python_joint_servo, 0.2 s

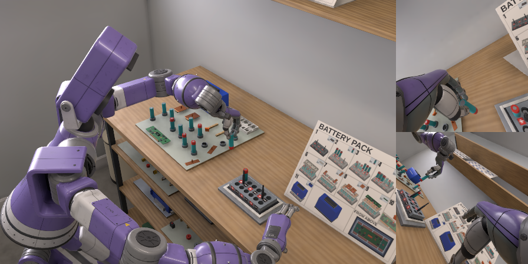R joints 110 54 -108 63 17 47 51, 657 -246 151, 56 48 -68, 21 71 68, 96, tips 15 -12 123, 21 106 124, 4 106 125, -13 107 122. L joints 110 41 -76 104 51 -109 95, 559 199 185, 0 1 -100, -73 -69 0, 10, tips 15 -33 124, 24 -59 125, 6 -58 126, -10 -42 56. Torso joints 438. Base. Camera 367 -1087 1105, 4 82 -57, 100 -8 -3
right.servo_j([1.928, 0.947, -1.890, 1.103, 0.301, 0.819, 0.891])
right.gripper.move(0.096)
right.move_thumb(0.015, -0.012, 0.123)
right.move_index(0.021, 0.106, 0.124)
right.move_middle(0.004, 0.106, 0.125)
right.move_ring(-0.013, 0.107, 0.122)
left.servo_j([1.911, 0.710, -1.319, 1.816, 0.882, -1.902, 1.667])
left.gripper.move(0.010)
left.move_thumb(0.015, -0.033, 0.124)
left.move_index(0.024, -0.059, 0.125)
left.move_middle(0.006, -0.058, 0.126)
left.move_ring(-0.010, -0.042, 0.056)
torso.move(0.438)
base.move(0.000, 0.000, 0.000)

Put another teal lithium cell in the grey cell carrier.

right.servo_j([1.934, 0.950, -1.891, 1.109, 0.299, 0.816, 0.893])
left.servo_j([2.031, 0.555, -1.448, 1.663, 0.954, -1.860, 1.733])
left.gripper.move(0.000)
left.move_thumb(0.016, -0.045, 0.121)
left.move_index(0.023, -0.053, 0.123)
left.move_middle(0.006, -0.051, 0.123)
torso.move(0.437)
